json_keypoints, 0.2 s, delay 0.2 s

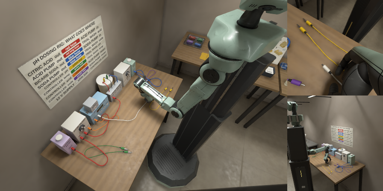R 111 -428 907, 0 -43 -90, -53 77 -36, 12, tips 22 35 129, 23 78 131, 8 53 89, -13 48 80. Base. Camera 629 222 1976, -37 -50 -78, -82 57 3
{"arm": {"points": [111.9, -376.3, 1015.4, 119.7, -439.9, 912.7, 102.9, -415.3, 901.2], "thumb": [22.2, 34.5, 128.9], "index": [23.3, 78.5, 130.6], "middle": [8.0, 52.5, 89.2], "ring": [-13.3, 48.2, 79.7]}, "base": [0.0, 0.0, 0.000]}

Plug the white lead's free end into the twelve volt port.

{"arm": {"points": [94.9, -400.2, 1003.9, 84.0, -441.1, 890.4, 69.4, -413.0, 886.2], "thumb": [21.5, 34.9, 128.5], "index": [23.3, 78.3, 130.6], "middle": [8.0, 52.6, 89.4], "ring": [-13.3, 48.1, 79.8]}}
